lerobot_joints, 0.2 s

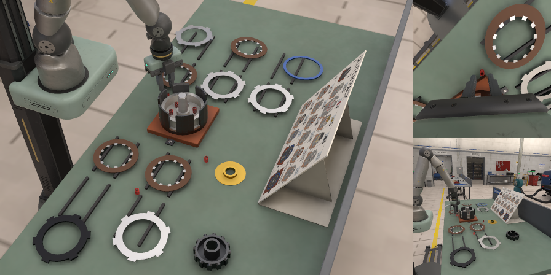R joints -16 14 1 138 -8 26 58, 373 86 48, 6 -4 -100, 57 82 0, 27. Torso joints 520. Base. Camera 1011 -1057 1178, -28 63 -73, 92 39 -1
{"j1.pos": -15.7, "j2.pos": 14.1, "j3.pos": 0.9, "j4.pos": 137.5, "j5.pos": -7.7, "j6.pos": 26.0, "j7.pos": 58.3, "grip.pos": 24, "t1.pos": 520.0, "forward.pos": 0.0, "left.pos": 0.0, "turn_left.pos": 0.0}

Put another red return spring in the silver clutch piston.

{"j1.pos": -16.5, "j2.pos": 16.8, "j3.pos": 0.4, "j4.pos": 138.2, "j5.pos": -8.4, "j6.pos": 22.7, "j7.pos": 59.5, "grip.pos": 24, "t1.pos": 520.0, "forward.pos": 0.0, "left.pos": 0.0, "turn_left.pos": 0.0}
